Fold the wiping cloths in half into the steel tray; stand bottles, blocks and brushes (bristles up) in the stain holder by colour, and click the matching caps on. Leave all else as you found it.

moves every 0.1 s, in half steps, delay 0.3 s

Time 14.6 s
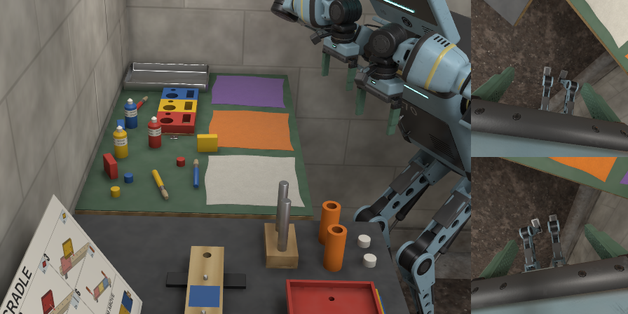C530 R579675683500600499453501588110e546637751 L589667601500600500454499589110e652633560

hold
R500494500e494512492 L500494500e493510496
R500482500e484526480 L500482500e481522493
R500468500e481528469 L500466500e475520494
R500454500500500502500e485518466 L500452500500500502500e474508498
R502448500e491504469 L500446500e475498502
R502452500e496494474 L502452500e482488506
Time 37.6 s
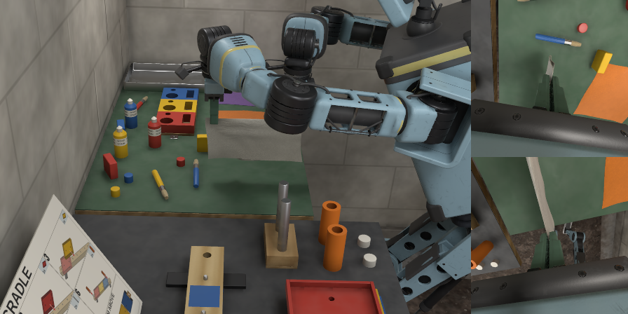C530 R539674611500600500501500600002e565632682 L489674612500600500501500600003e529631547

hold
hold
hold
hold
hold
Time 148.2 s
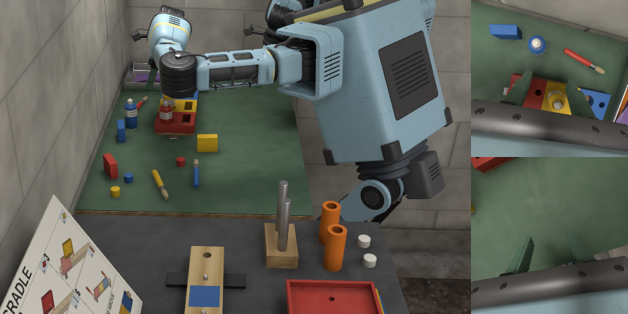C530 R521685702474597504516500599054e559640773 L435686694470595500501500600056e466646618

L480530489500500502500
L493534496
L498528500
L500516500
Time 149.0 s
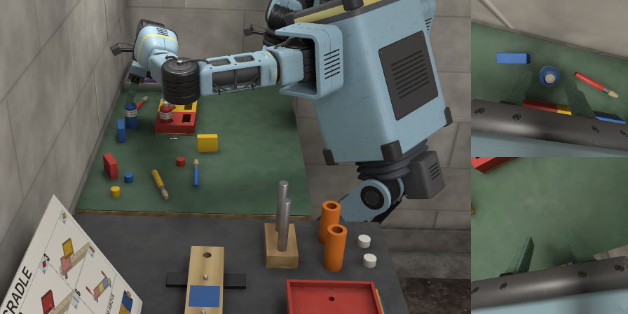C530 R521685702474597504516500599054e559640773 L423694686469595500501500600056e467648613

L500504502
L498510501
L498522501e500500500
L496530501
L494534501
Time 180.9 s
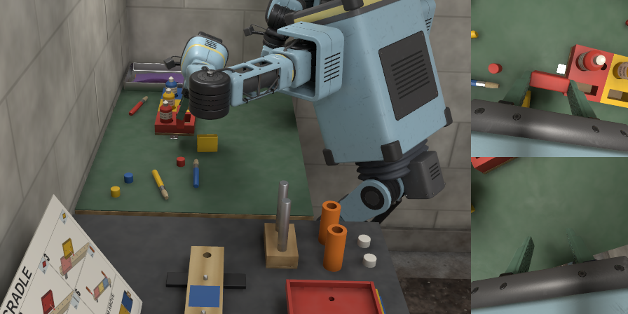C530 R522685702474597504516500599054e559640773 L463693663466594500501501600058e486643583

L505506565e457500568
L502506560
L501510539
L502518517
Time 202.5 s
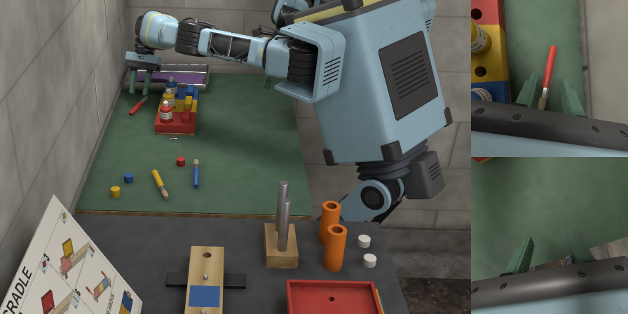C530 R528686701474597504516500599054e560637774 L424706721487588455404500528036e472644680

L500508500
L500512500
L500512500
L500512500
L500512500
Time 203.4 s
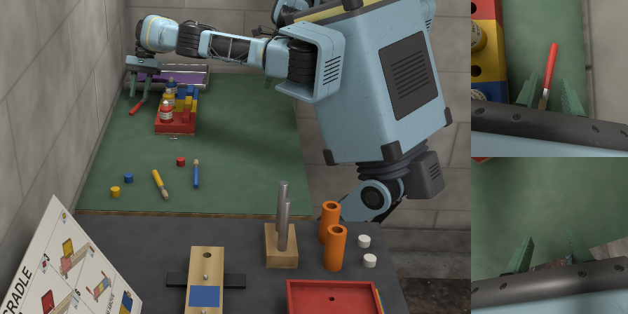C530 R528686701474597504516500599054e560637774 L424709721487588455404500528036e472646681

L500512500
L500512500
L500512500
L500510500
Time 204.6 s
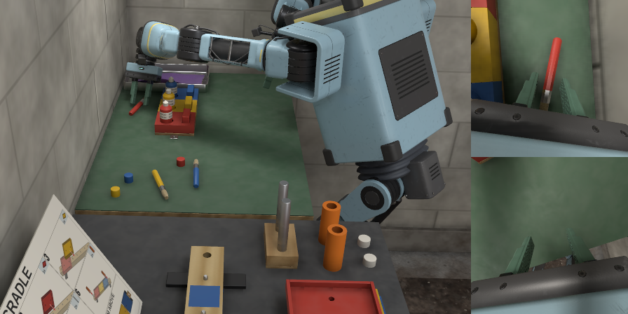C530 R528686701474597504516500599054e560637774 L425715721487588455404500528036e472649682

L500504500
L500506500
L500508500
L500500500
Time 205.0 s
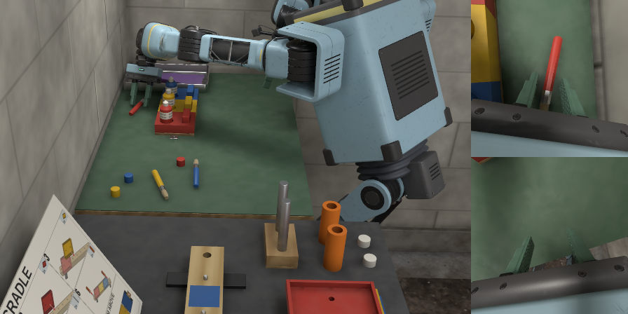C530 R528686701474597504516500599054e560637774 L424716721487588455404500528036e473650682

hold
hold
hold
hold
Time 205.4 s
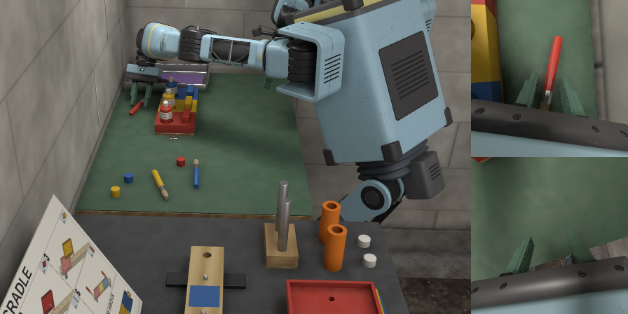C530 R528686701474597504516500599054e560637774 L425716721487588455404500528036e473650683

hold
L500500500500500500464
hold
hold
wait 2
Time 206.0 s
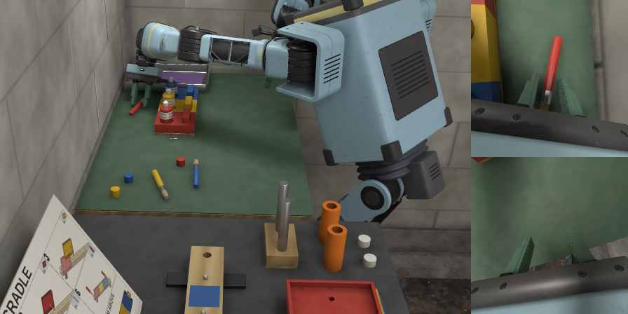C530 R528686701474597504516500599054e560637774 L425716721487588455404500528025e473650682

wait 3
L500492500
L502482500
L502466500
L502454500
L502446500
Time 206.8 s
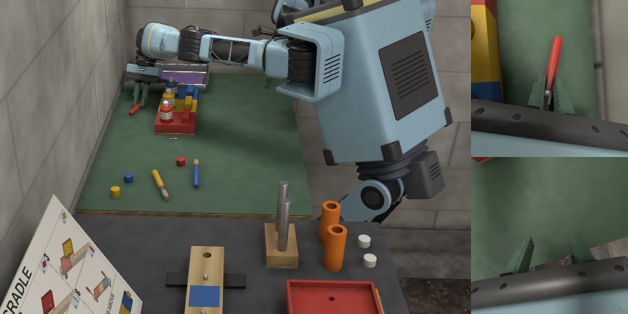C530 R528686701474597504516500599054e560637774 L424716721487588455404500528014e473650682

L504442499
L506438499505494503500
L506436499510490509500
L507434496512486509500
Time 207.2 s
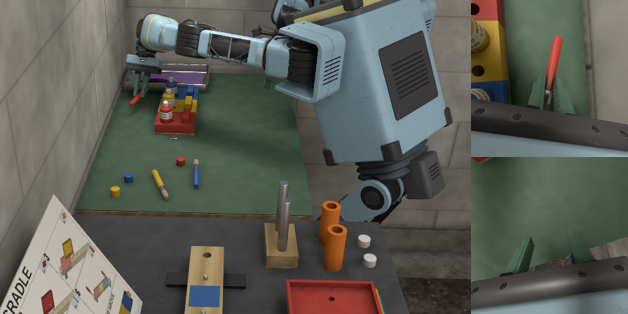C530 R528686701474597504516500599054e560637774 L425707721487588455404500528014e471644680

L509434496514484510500
L509436496516484512500
L509442496516486512500
L510458494518484512500
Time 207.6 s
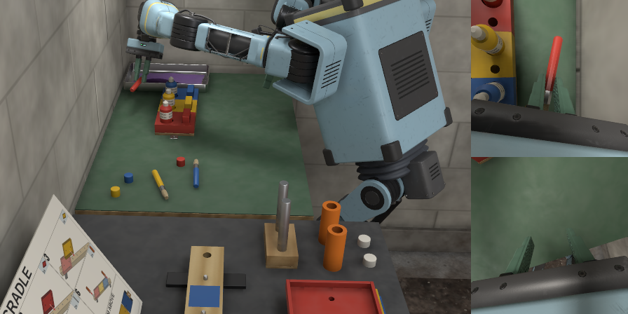C530 R528686701474597504516500599054e560637774 L426693720485590460403493521014e469636673

L512474491519480515500
L513484489521478515500
L513492487523478516500
L513496487523478516500
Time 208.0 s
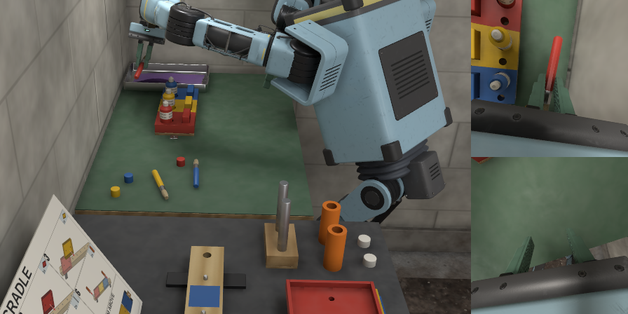C530 R528686701474597504516500599054e560637774 L429681719481593469402483508014e466629664

L515496487523478516500
L515496487523478516500
L513494487523478518500e499496451
L513494487521478515500e501496453
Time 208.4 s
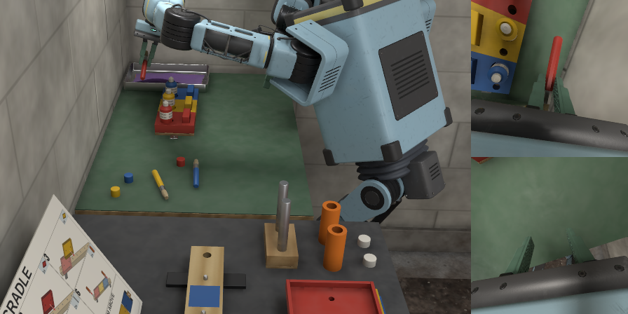C530 R528686701474597504516500599054e560637774 L431678716473595481405471488014e464627651

L514494485521478515500e502496457
L514494485523478516500e502502457
L513496487523478518500
L513494487523478518500
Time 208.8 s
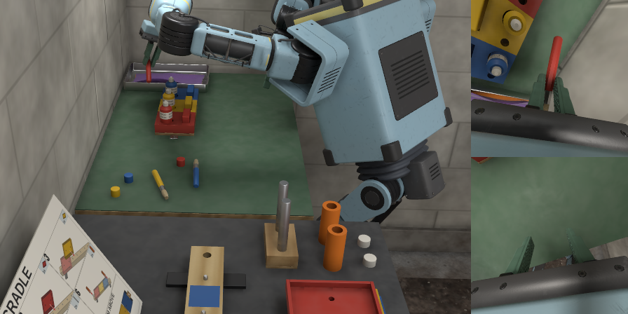C530 R528686701474597504516500599054e560637774 L434677713464593492413463467014e464627641

L513492487521478515500
L512492484521478515500
L512492484523478518500
L514492485523478518500
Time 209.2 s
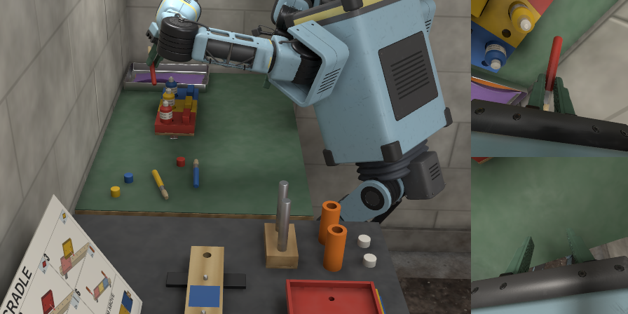C530 R528686701474597504516500599054e560638774 L437676710452588501425460447014e464628632

L514494483523478516500
L512494482521478515500
L512492482521478515500
L514492485523478518500
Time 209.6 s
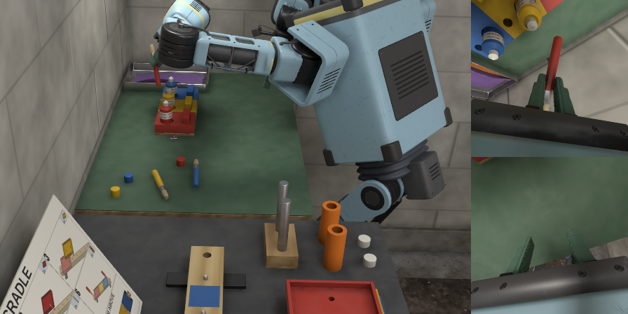C530 R528686701474597504516500599054e560638774 L440674707441581506441462429014e465629626

L514492483523478518500e502500490
L512492482521478515500
L512490482521478515500
L513494480521478515500
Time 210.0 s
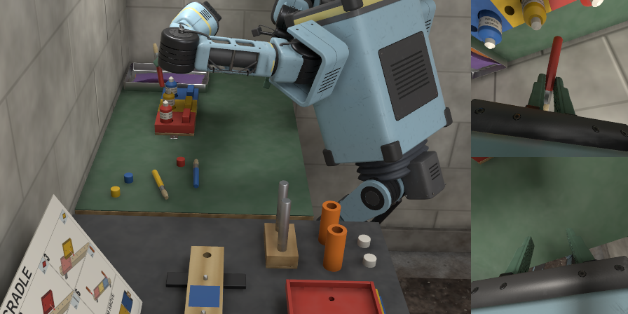C530 R528686701474597504516500599054e560638774 L443672703431571509458470414014e465631622

L513492480523478518500
L513490480523478518500
L515492481521478517500
L514498483521478515500
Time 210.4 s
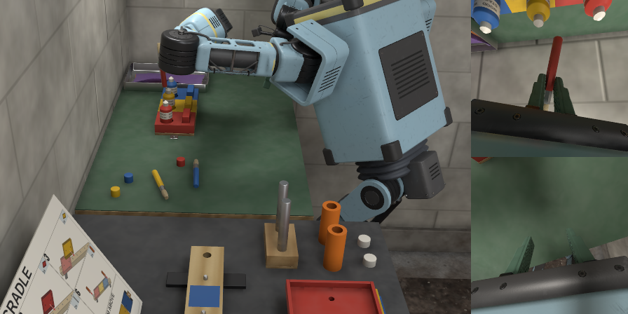C530 R528686701474597504516500599054e560637774 L446671699421561507476481405014e466632621

L512506482518482512500e497494514
L506522483511490507500e501492504
L501538486503496503500e499506496
L500546490e498518500
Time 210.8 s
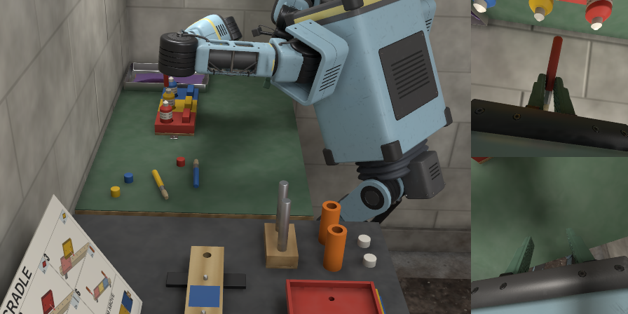C530 R528686701474597504516500599054e560637774 L449669695413550503494495400014e465634623

L501544494e497518503
L500542498
L500540500
L500536500
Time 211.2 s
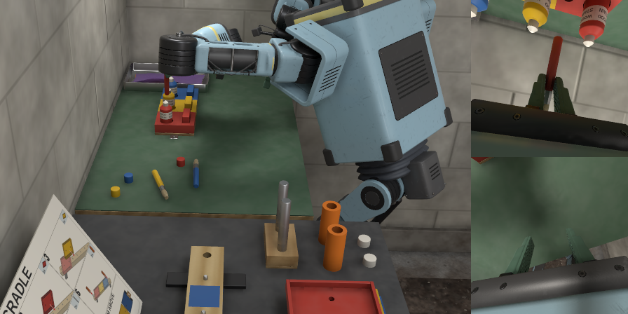C530 R528686701474597504516500599054e560637774 L450676692411546501499500400014e465635623

L500536500
L500526500
L500516500
hold
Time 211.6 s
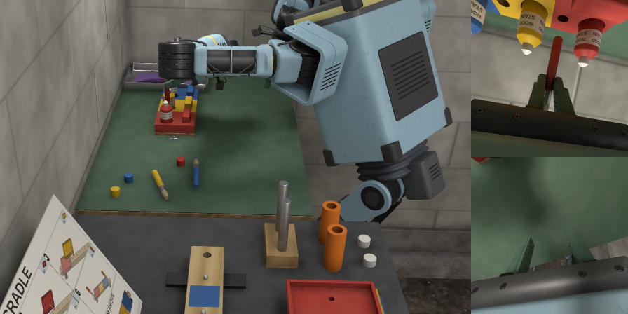C530 R528686701474597504516500599054e560638774 L450685692411546501499500400014e464639625

hold
hold
L500502500
L500506500
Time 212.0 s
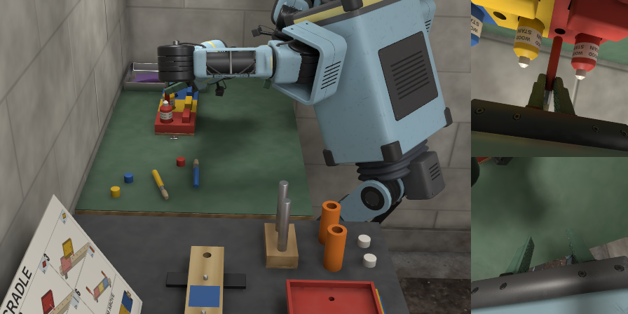C530 R528686701474597504516500599054e560638774 L449689692411546501499499400014e464641626

L500508500
L500508500
L500510498502500499500
L500510498
L500510500500500500500
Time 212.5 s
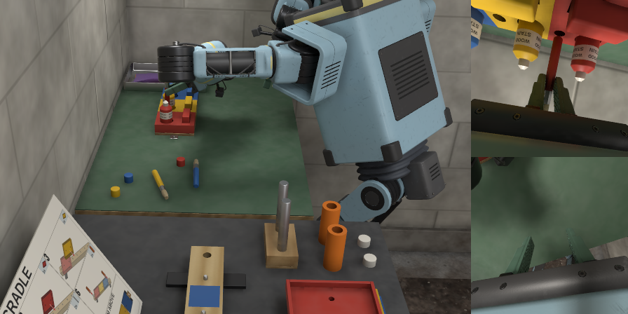C530 R528686701474597504516500599054e560638774 L449690692411546501499499400014e464641626

L500508500
L500508500
L500510500
L500510500e500498508
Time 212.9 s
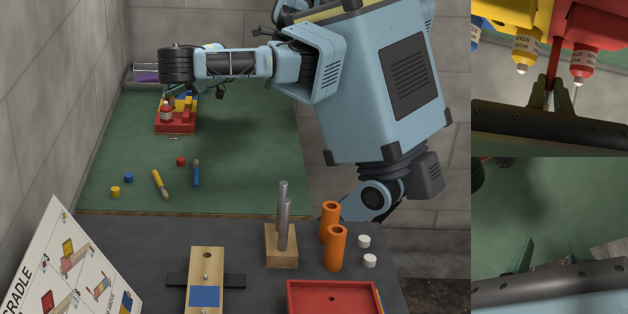C530 R528686701474597504516500599054e560638774 L450692691412547501499500400014e464643626

L500508500
L500508500
L500510500
L500508500
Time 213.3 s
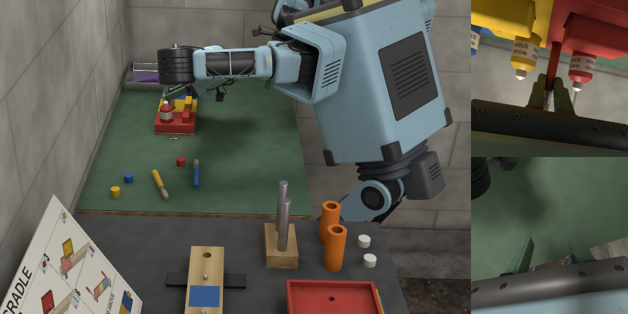C530 R528686701474597504516500599054e560638774 L450694691411546501499500400014e464643627

L500508500
L500510500
L500510500
L500508500
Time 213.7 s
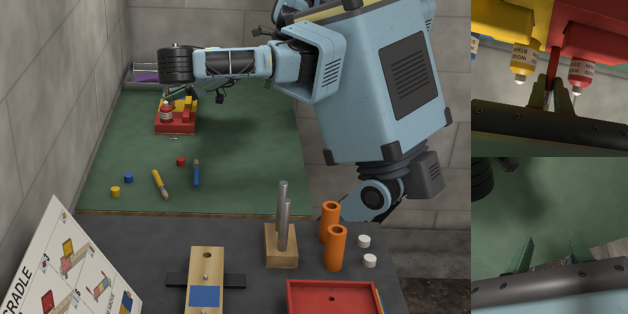C530 R528686701474597504516500599054e560637774 L450696691412547501499500400014e464643627

L500508500
L500506500
L500504500
L500500500
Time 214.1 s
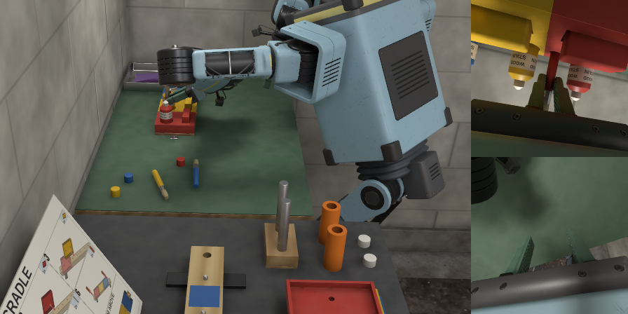C530 R528686701474597504516500599054e560637774 L450698691411546501499500400014e463644628

hold
hold
hold
hold
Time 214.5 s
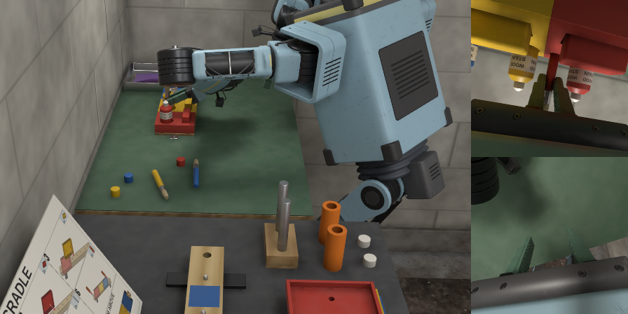C530 R528686701474597504516500599054e560637774 L450698691411546501499500400014e463645628

hold
L500500500500500500510
L500500500500500500509
hold
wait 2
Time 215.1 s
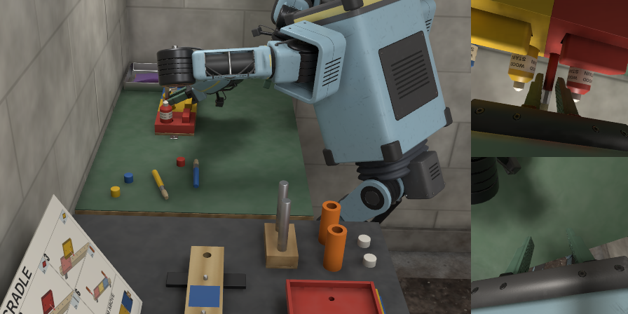C530 R528686701474597504516500599054e560637774 L450698691411546501499500400025e463645628

hold
L504498501500500498500
L508496500499500496500
L515492499500500492500
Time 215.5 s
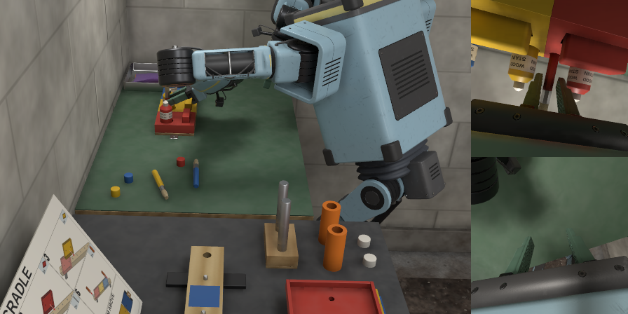C530 R528686701474597504516500599054e560637774 L450698691411546501499500400023e463645628

L521488499501500488512
L523484499500498484500
L521480499500498482500
L517478496500496475500
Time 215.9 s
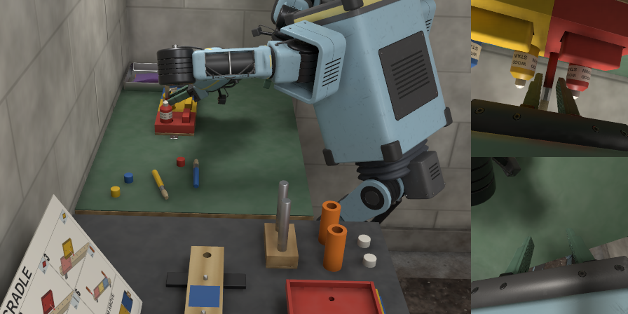C530 R528686701474597504516500599054e560637774 L452697691414551501499500400024e463644627

L512476495502494467500
L510474494502494466500
L510474494502494466500
L510472494500494465500
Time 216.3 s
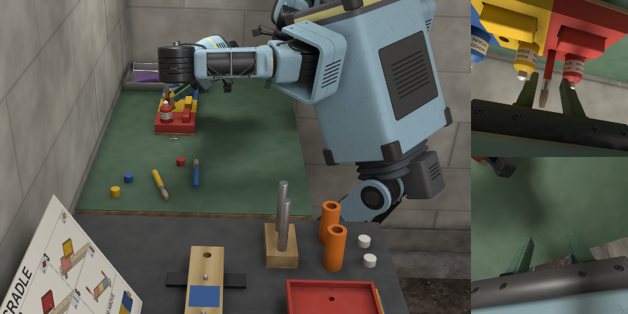C530 R528686701474597504516500599054e560637774 L456693691423564499501500400035e464641624

L508472492500494465500
L509476488502494464500
L508478483504492466500
L506482477506486473500
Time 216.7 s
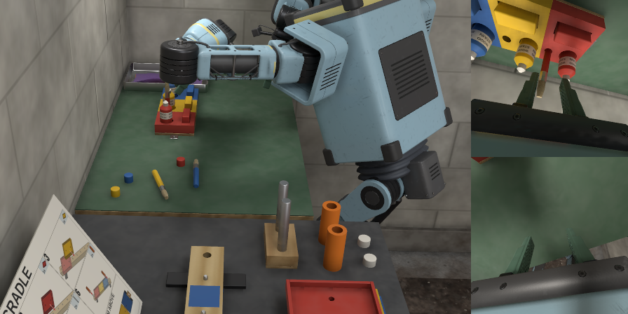C530 R528686701474597504516500599054e560637774 L458687689443582497506500400035e466637618

L503488470511480480500
L499496461516474485500
L495500454517472490500
L495502452517472490500
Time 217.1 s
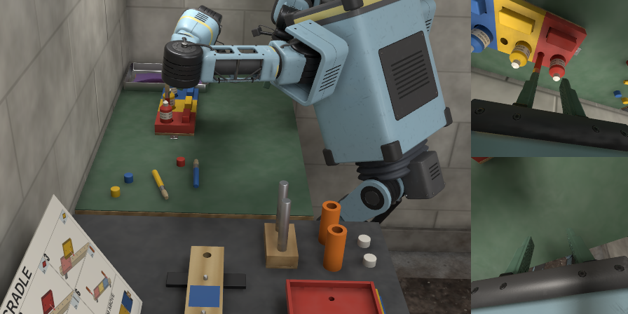C530 R528686701474597504516500599054e560637774 L460682685464593497514503401035e468636611

L495502452517470490500
L495504452515470489500
L494504449515470489500
L493502451517470490500
